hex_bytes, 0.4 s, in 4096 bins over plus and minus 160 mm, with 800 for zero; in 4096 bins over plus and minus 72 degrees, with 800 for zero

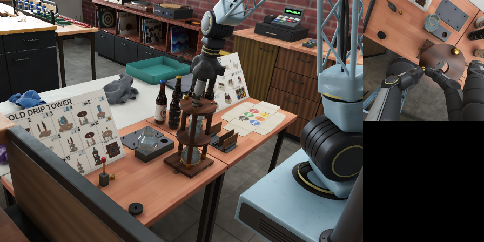R 102 455 1041, -12 99 5, 23 -2 97, 0, tips 0 -11 174, 30 114 166, 0 12 178, -30 117 163. Base. Camera 772, 5 46 89, 99 -10 0

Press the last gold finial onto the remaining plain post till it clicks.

8EA79569A7ED7DC8E5E0A80076F81F8008437C780087280A8008557B3800800800
